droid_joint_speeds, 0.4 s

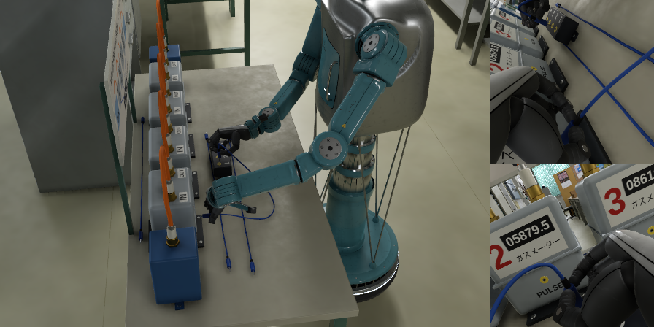R joints 18 2 -54 74 -69 -32 159, 499 84 82, 51 78 -37, 86 -51 10, 1, tips 19 34 106, 19 56 107, 6 45 63. L joints 45 36 -32 49 89 -69 -112, 549 340 56, 32 0 -95, 1 100 0, 1, tips 18 -35 106, 20 -57 108, 7 -45 62. Torso joints 339. Base. Camera 590 1507 1204, -10 -77 -63, -99 13 -1

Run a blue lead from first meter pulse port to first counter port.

[0.02, -0.05, -0.01, -0.17, -0.30, 0.03, 0.37, 1.00, 0.000, 0.000, 0.000, 0.000, 0.000, 0.000, 0.000, 0.000, 0.000, 0.08, -0.06, -0.01, -0.14, -0.02, -0.01, -0.06, 1.00, 0.000, 0.000, 0.000, 0.000, 0.000, 0.000, 0.000, 0.000, 0.000, 0.000, 0.000, 0.000, 0.000]
